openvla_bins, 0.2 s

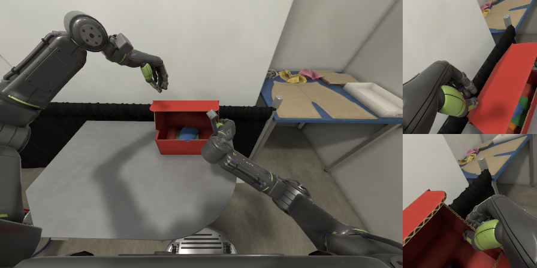R 72 -49 598, -32 -28 90, 93 -26 25, 0, tips 16 42 122, 21 56 124, 4 56 124, -12 52 121, -28 61 109. L -142 -167 479, 18 63 75, -60 68 -43, 5, tips 15 -37 124, 21 -57 126, 4 -57 125, -12 -58 122, -28 -60 109. Base. Head 0 48. Camera 1362, 0 -67 -74

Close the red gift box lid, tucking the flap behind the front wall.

128 128 128 128 128 128 0 128 128 128 128 128 128 128 128 128 128 128 128 128 128 128 143 129 135 126 132 154 16 128 128 128 128 128 128 128 128 128 128 128 128 128 128 128 128 128 128 128 128
